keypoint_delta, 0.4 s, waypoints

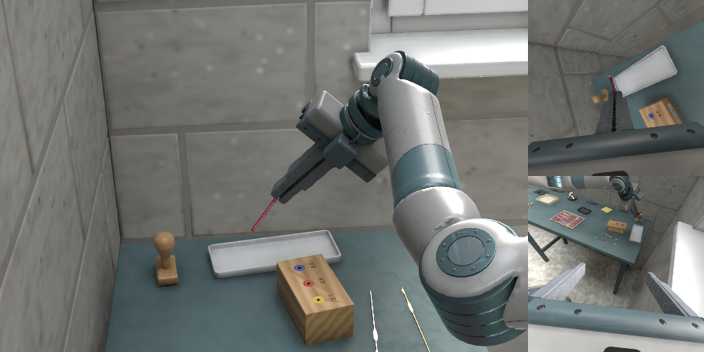R 547 489 1221, -72 63 -29, -37 0 93, 128. L 16 639 1114, -60 75 28, 76 64 -9, 3. Camera 784, -1 48 88, 100 2 0

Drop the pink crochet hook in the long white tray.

R500500500501500500501500500 L495562569471489425492505453
